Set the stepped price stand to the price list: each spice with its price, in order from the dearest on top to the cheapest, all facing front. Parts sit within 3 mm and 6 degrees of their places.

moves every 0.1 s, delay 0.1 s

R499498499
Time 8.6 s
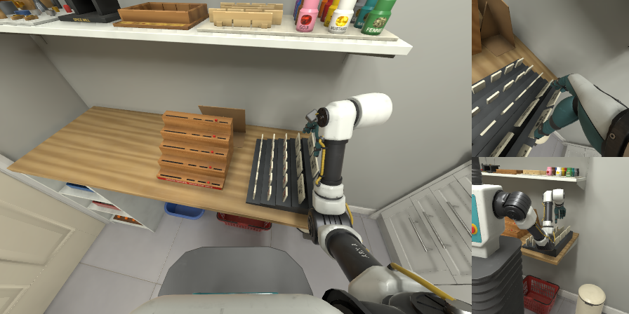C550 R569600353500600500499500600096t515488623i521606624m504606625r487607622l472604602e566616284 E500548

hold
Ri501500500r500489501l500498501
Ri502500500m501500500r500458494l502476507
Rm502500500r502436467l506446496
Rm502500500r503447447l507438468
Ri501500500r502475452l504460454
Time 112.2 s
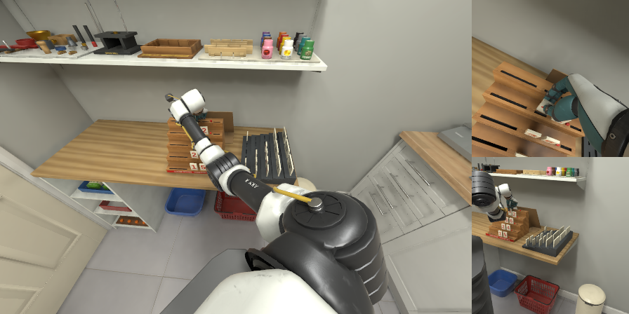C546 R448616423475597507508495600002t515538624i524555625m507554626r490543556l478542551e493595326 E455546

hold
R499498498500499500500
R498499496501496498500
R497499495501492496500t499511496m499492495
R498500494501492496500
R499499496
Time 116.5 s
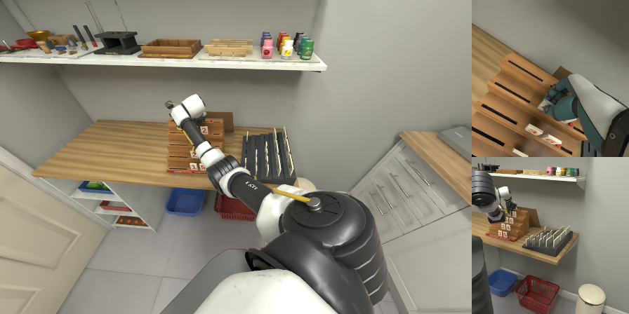C546 R447621422479598506498493600003t514536625i524555626m505553626r490543556l478542551e494597325 E455546

Rt500495500i500507500m500508500r500499501l500499501
Rt500496499i500505500m500507500r500499502
Rt501499499i500502500m501508500r500498506l501498505
Rm501508501r500499504l501499503
Rm501508502r500497505l501498506
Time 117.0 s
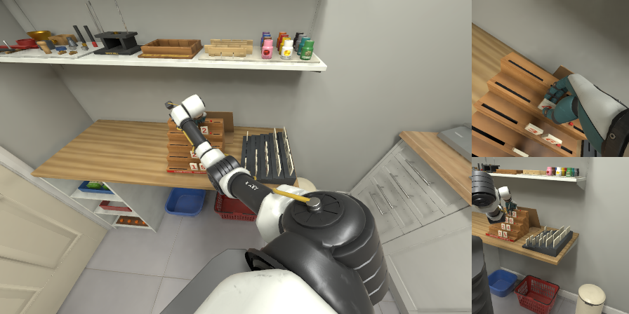C546 R447621422479598506498493600013t514532624i523561626m505556624r490542558l478541552e494597325 E455546

R500498500m501509503r500499505
R500496500m501510503l500499504
R500493500m501511503r500501503
R500486500m501511503
R501478500500500500500m501510503
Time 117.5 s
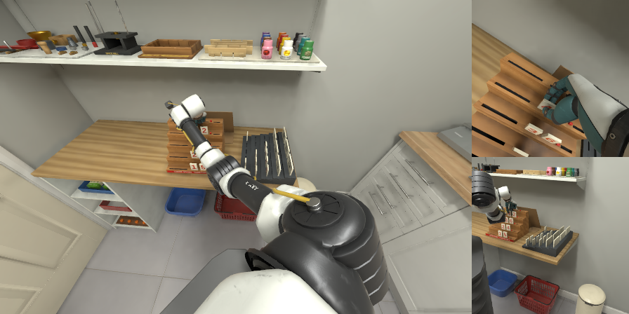C546 R447620422479598506498493600013t515532624i524561625m506559624r490540565l478539559e493597326 E455546

R505474499500501500500t500498500i500503500m501510502
R514477497499504500500m500499500
R526483494499508499500i500502500m499495499
R539492493499514499500
R547499492498518498500
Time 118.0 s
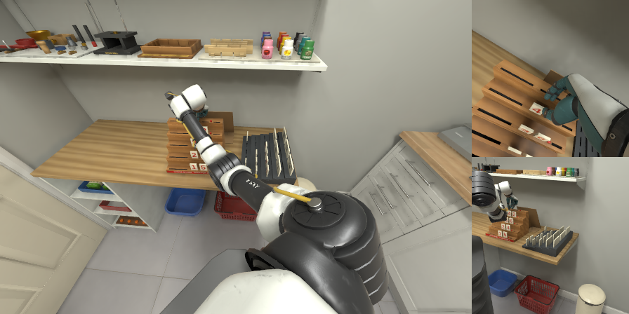C546 R453611421480598507504494600020t515531624i524563625m507567626r490540566l478539559e495596327 E455546

R554504492497522498500
R556506492497523498500
R557507493497525498500
R557507494497525497500
R557507494497526497500
